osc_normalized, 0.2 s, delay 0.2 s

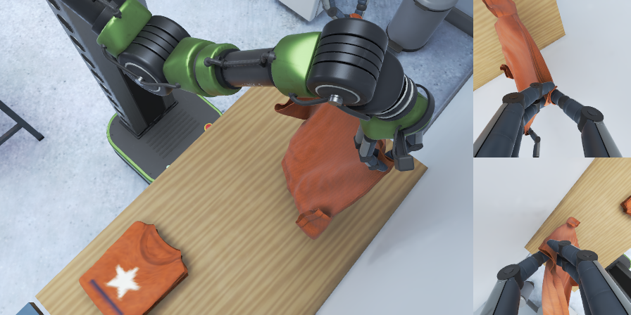R 783 -36 547, 25 -1 -97, -69 -70 -17, 0, tips 0 -8 145, 12 0 146, -12 3 146. L 588 163 544, 66 -1 -75, 43 82 37, 0, tips 0 4 145, 12 -4 147, -12 -7 148. Base. Camera 749 -345 1102, -23 26 -94, 74 67 1

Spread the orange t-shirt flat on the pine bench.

[0.190, 0.181, 0.284, 0.004, -0.001, 0.000, 1.00, 0.000, 0.000, 0.000, 0.000, 0.000, 0.000, 0.000, 0.000, 0.000, 0.192, 0.177, 0.282, 0.004, -0.001, 0.000, 1.00, 0.000, 0.000, 0.000, 0.000, 0.000, 0.000, 0.000, 0.000, 0.000, -0.006, -0.003, 0.000]
